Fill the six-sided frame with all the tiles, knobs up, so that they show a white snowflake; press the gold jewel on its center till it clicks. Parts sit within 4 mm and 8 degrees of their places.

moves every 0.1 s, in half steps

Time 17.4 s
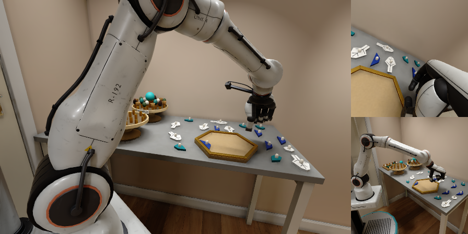C518 R588568425502600503551497586007t524546655i525587657m509561605r486557594l470555584e490474335

B544500499
B533500499
B516500500
hold
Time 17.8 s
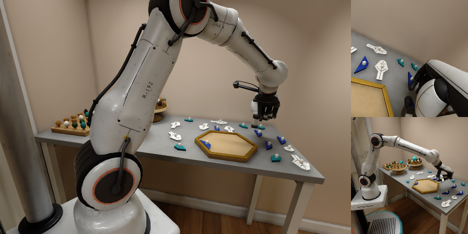C518 R596569433501600502551498586007t524546655i525587657m509561605r486557594l470555584e500474345

hold
hold
hold
hold
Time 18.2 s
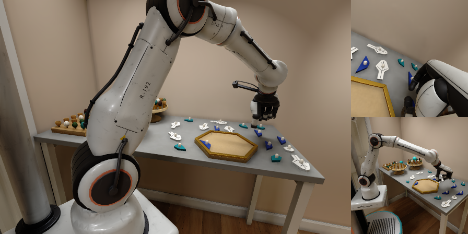C518 R595569433501600503551497586007t524546655i525587657m509561605r486557594l470555584e500474345

hold
hold
R504490498500502500500
R511484500500504500500
R530480501500508500500
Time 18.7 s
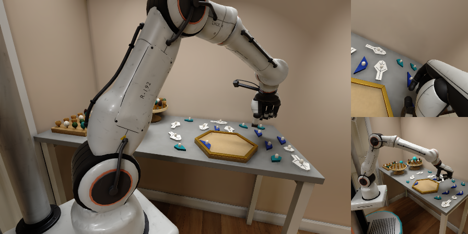C518 R597567433501600503553497585007t524546655i525587657m509561605r486557594l470555584e500474345

R548482502500512500500
R571486504501520499500
R586492505501524499500
R598498505501528499500
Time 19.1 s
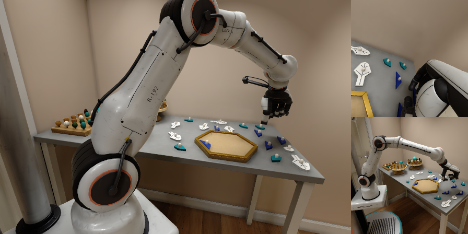C518 R611564434501600503563497577007t524546655i525587657m509561605r486557594l470555584e508479349

R602508506500528497500
R596528506500526497500
R584548505501524496500
R558560503501518496500
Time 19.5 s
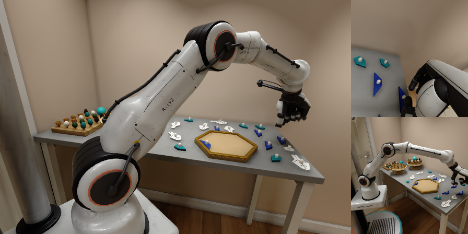C518 R632570436501600502577498564007t524546655i525587657m509561605r486557594l470555584e521491356

R531558502501510496500
R513546501
R503528500
R499512499
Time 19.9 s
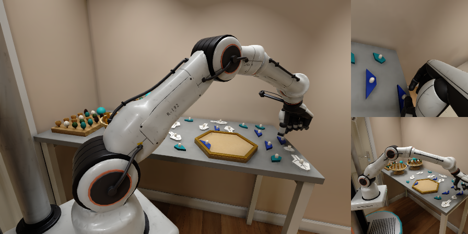C518 R636580436502600503580496560007t524546655i525587657m509561605r486557594l470555584e524496358

R499504499
hold
hold
R497508500
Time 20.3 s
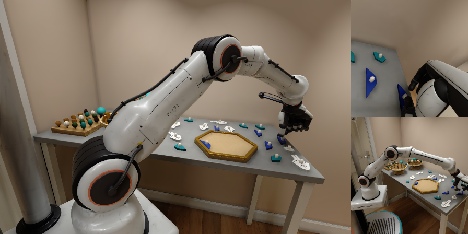C518 R636581436503600503580496560007t524546655i525587657m509561605r486557594l470555584e524496358

R496516499
R496524499
R497522500t500503500i500497500
R497520500t500505500i501494500
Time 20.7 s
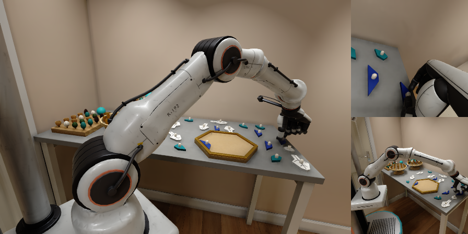C518 R636586436503600503580496560006t524546655i525587657m509561605r486557594l470555584e525497358

R500512500
R499504499t500504500i501494500
R499502499t500498500i500495500
Rt500499499i500499499
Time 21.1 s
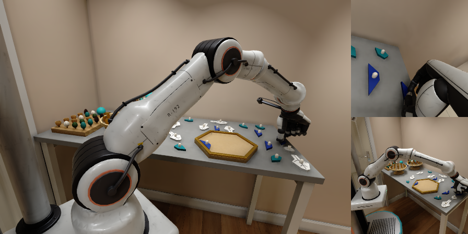C518 R636587437503600503580496560001t524549655i526580657m509561605r486557594l470555584e525497358

Rt500500499m500500498r500501498l500501498
Rm500500496r500501497l500501497
Rt500502500i500499500r500501496
Rm500500497l501500498
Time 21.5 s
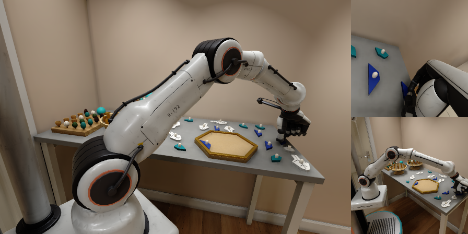C518 R636588436503600503580496560001t524549654i526581656m509562601r486558590l470556581e525497358

hold
R499498499
R499490499
R497478497
R491458495500498500500
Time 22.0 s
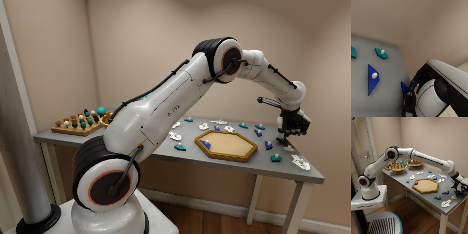C518 R636586436503600503580496560000t524549655i526581657m509562600r486558589l470556580e525497358

R483446492500492500500
R466448484500480500500
R451458476500470500500
R440470470500464500500
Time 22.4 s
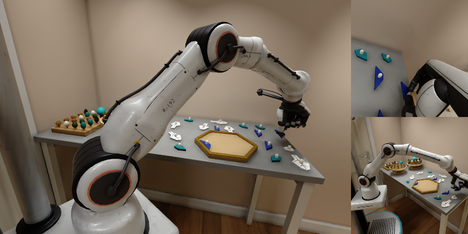C518 R629576433503600503571496570000t524549655i526581657m509562600r486558589l470556580e520489353

R436480469501462501500
R436486469501462501500
R436490469501462501500
R434496470500462503500
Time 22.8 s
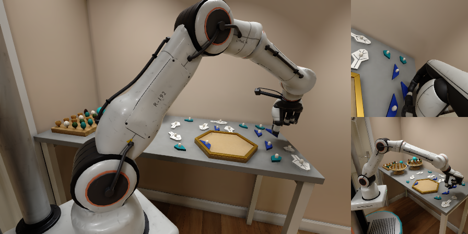C518 R616573427504600504549495587000t524549655i526581657m509562600r486558589l470556580e513481347

R436498469500462503500
R437498470500462503500
R436498469499462504500
R434500468499462504500
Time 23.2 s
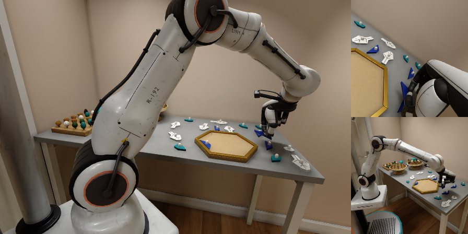C518 R602573420503600504522495597000t524549655i526581657m509562600r486558589l470556580e509477342

R436500469500462503500
R434500470500460503500
R436500469499462504500
R436500469499462504500
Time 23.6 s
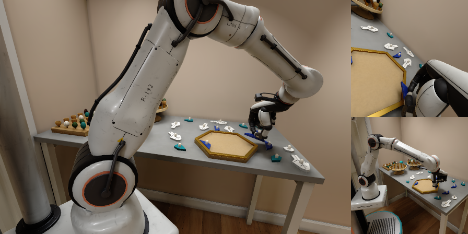C518 R588573413501600505494495600000t524549655i526581657m509562600r486558589l470556580e505475339

R434500470499462504500
R434500470499462504500
R436500469499462504500
R436502469497462503500
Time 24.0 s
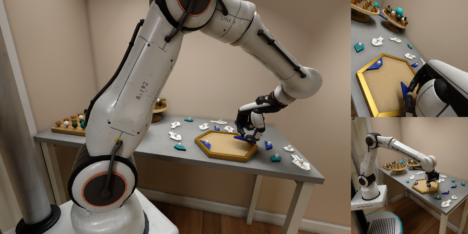C518 R574573407500600505466495594000t524549655i526581657m509562600r486558589l470556580e502473337

R436502472499462501500
R434504470500462503500
R437508470499464504500
R446514476497468503500
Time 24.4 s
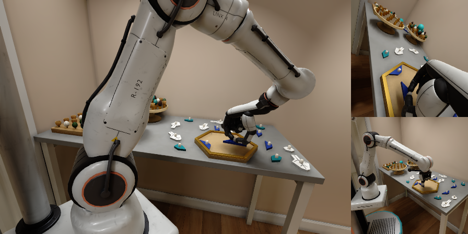C518 R561574401499600505442495581000t524549655i526581657m509562600r486558589l470556580e498471336

R453522480497474503500
R473526488497484503500
R490524493
R499516499
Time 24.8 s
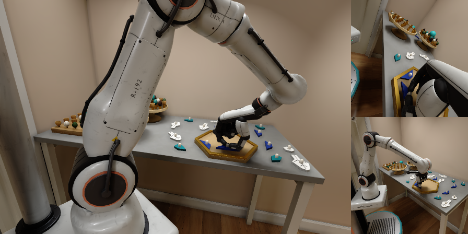C518 R555579398498600503432496573000t524549655i526581657m509562600r486558589l470556580e498471337

hold
hold
hold
R499500499499500501500
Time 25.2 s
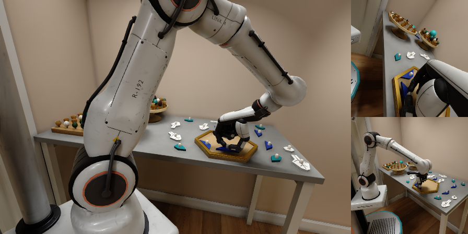C518 R555580398497600503432496573000t524549655i526581657m509562600r486558589l470556580e498471337

R500502500496500504500
R501504499496500504500
R501506499494500503500
R499508499
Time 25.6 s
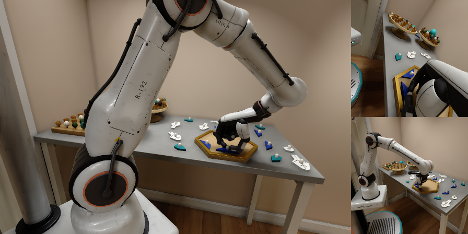C518 R555581398494600499432497573000t524549655i526581657m509562600r486558589l470556580e500472338

R497510500
R497510497
R498510496
R498508496t500501500i500499500
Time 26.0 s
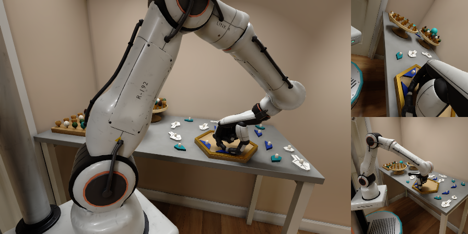C518 R555584397494600499432497573000t524549655i526581657m509562600r486558589l470556580e501473339

R500504497t500499500i500501500
Rt500498500i500502500
Rt500497500i500502500
Rt500497500i500503500
R499500499t500496500i499504500
Rt500496501i499504500
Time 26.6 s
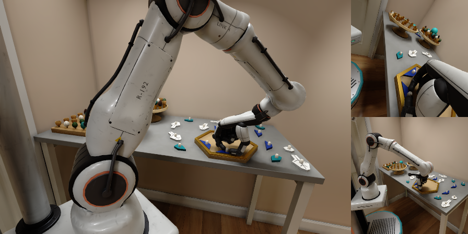C518 R555584397494600499432497573005t524547654i526584657m509562600r486558589l470556580e501473339

Rt500496501i499503500
R499494499
R499484499t500497501i500499500
R500470511t500499500i500501500m500500501r500500501l500500501
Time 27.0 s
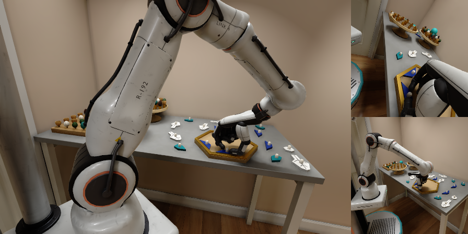C518 R555583397494600499432497573010t524543655i525587657m509562600r486558589l470556580e501472338

R502462527501502501500t500503500i500501500m500500503r500500502l500500502
R504468554501504501500i500501500r500500503l500500503
R507480579501506499500i500499500m499500503
R511488599501508499500i500499500m499500503r500499502l500499502
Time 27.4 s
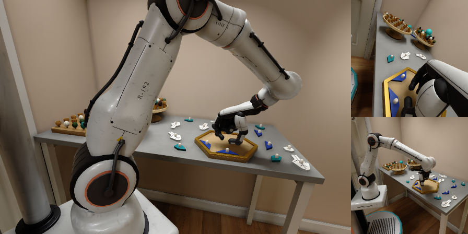C518 R556576408494600500434496575008t524545655i525588657m509561603r486558592l470556583e501473342

R511492607503510497500
R511496610503510497500
R509496609504510498500
R511498610506510497500
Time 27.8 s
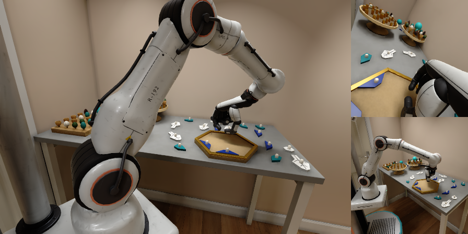C518 R558576432494600500439497580007t524546655i525588657m509561605r486557593l469555584e506479352

R511500607506510497500
R511502607506508497500
R511506607507508496500
R511512596504508496500
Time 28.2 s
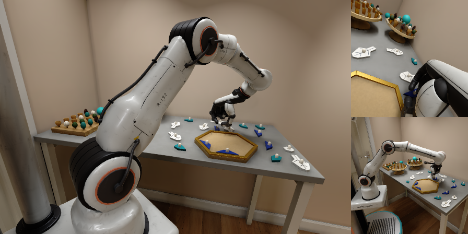C518 R560576456496600501444496583007t524546655i525588657m509561605r486557593l469555584e511488363

R509518578504508496500
R505520552506506497500
R503520528
R502512510
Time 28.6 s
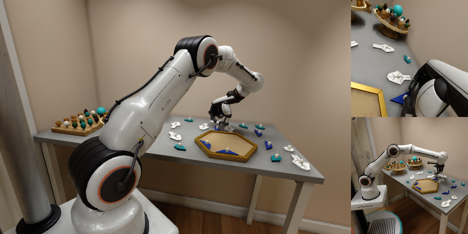C518 R562581468497600502448496585007t524546655i525588657m509561605r486557593l469555584e514495370

R501506501
hold
R500498497
hold
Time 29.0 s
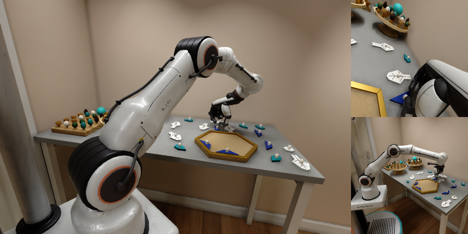C518 R562582469497600504448496585007t524546655i525588657m509561605r486557593l469555584e514495370

hold
R500506497
R501516496
R500524497
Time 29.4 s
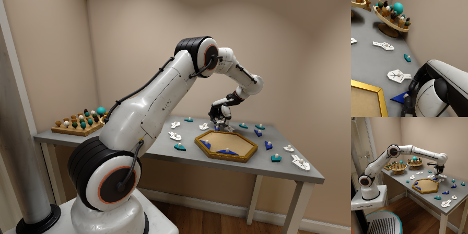C518 R562583468497600504448495585007t524546655i525588657m509561605r486557593l469555584e514495370

R500524497t500502500i500497500
R499518499t500505500i500495500
R500512497i500494500
R499506499t500504499i501494499
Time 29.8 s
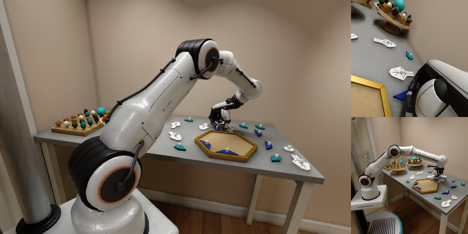C518 R562588468497600504448495585002t524550655i525584657m509561605r486557593l469555584e515496370

Rt500503499i501494499
Rt500498500i500499500
Rt500499499i500499499m500501498r500500499l501501499
R500500497m500501497r500501497l501501497
Rt500502500i500498500m500500496
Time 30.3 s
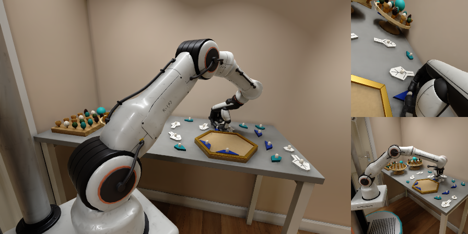C518 R562588468497600504448496585001t524549654i526581656m509562602r486558591l470556582e515496371

Rr500501497l500500498
hold
hold
R501492499
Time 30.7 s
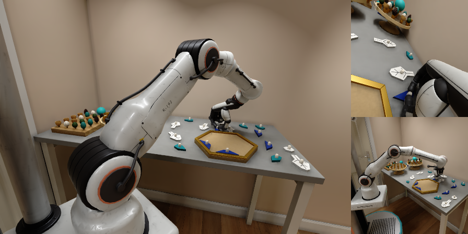C518 R562588468497600504448496585000t524550655i526581657m509562601r486558589l470556581e515496370

R500480497
R498462496500502500500
R493450490500506500500
R484444473500514500500
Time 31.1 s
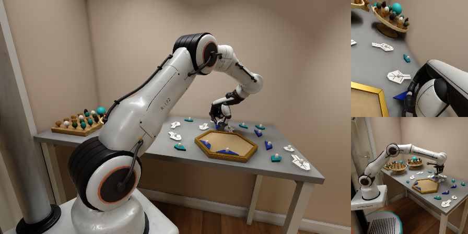C518 R561580467498600504451495587000t524550655i526581657m509561601r486558589l470556581e513493369

R472448454500522500500
R463460440500530500500
R459476433500534500500
R456490430500534500500
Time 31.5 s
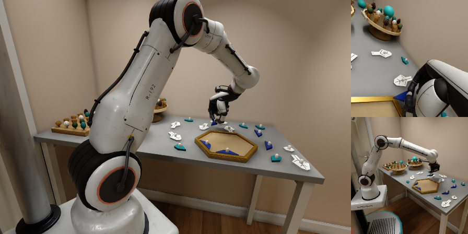C518 R554573454499600505472495596000t524550655i526581657m509561601r486558589l470556581e500477355

R456498430497534500500
R456504430497534500500
R460508434499532501500
R465518444499526501500
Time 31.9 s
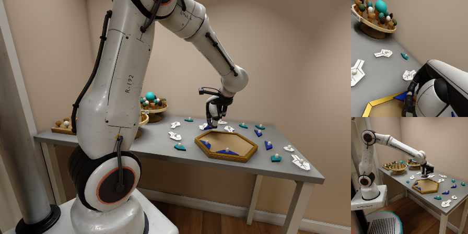C518 R545574440499600505497495600000t524550655i526581657m509561601r486558589l470556581e485468341

R475524460497520500500
R485526478
R496522493
hold
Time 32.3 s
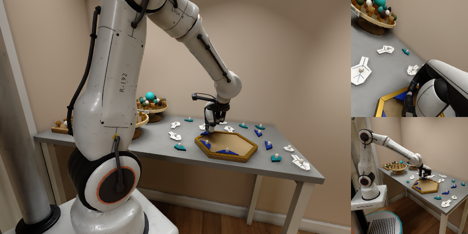C518 R542579436500600504504496600000t524550655i526581657m509561601r486558589l470556581e481466337

R500502500500500500500
hold
hold
R500502497501500499500
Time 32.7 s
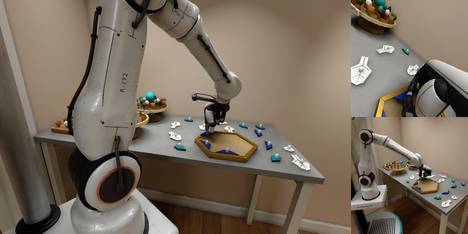C518 R542579436500600505504495600000t524550655i526581657m509561601r486558589l470556581e481466337

R500506497
R500510497501502499500
R499512499
R497512500
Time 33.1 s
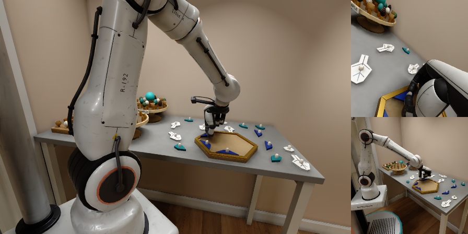C518 R542582436501600505505495600000t524550655i526581657m509561601r486558589l470556581e481466337

R497510500t501501499i500499499m500500499l500500499
R497508500t500501500l500500499
Rt500499500i500501500m500500501l500500501
Rt500498500i500502500m500500501l500500501
Rt500497500i500502500
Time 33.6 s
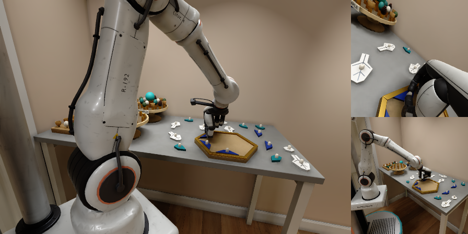C518 R542583436501600505505495600002t524549655i526582657m509562601r486558589l469556581e482466338

Rt500497500i500503500
Rt500496500i499504500
Rt500496500
hold
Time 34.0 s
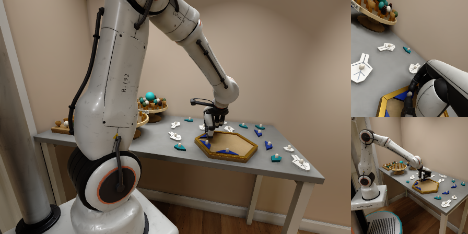C518 R542584436501600505505495600008t524544654i525586657m509562601r486558589l469556581e482466338

R501488499
R497474500t500500501
R483458506t500502500i500501500m500500502r500499502l501500501
R466450512500498497500m500500503r500500503l501500502
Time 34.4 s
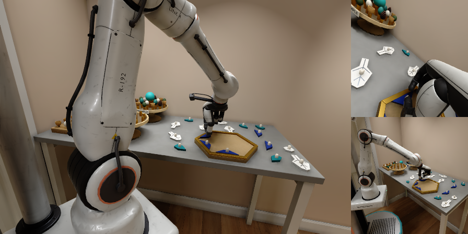C518 R540577437501600505505494600008t524545655i525587657m509561602r486558590l470556582e480466336

R443448525500496494500t500502500m500500503
R423452534500496494500m500500502r500500502l500500502
R409454540500498494500m500501502r499499502
R403456540498498493500
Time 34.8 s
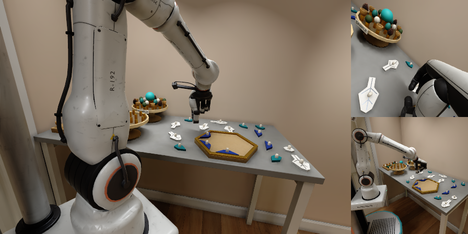C518 R523567445506600505502495600008t524546655i525588657m509562605r486557593l469556584e471464330

R402460542498496493500
R402462542501496493500
R402462542503496494500
R402462542501496496500
